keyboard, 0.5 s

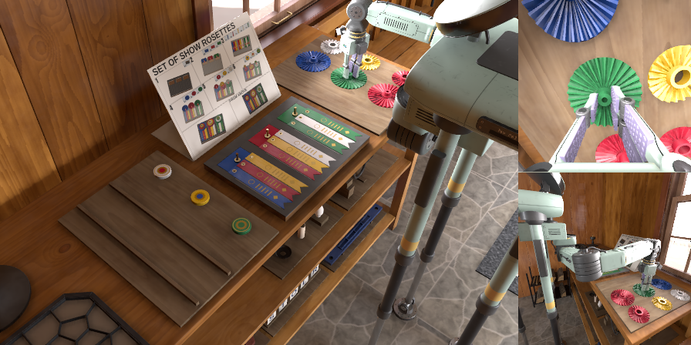R 317 1095 1534, -1 100 0, 84 1 54, 21. Base. Camera 1132, 0 72 69, 100 0 0

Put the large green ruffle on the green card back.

> r7 x5
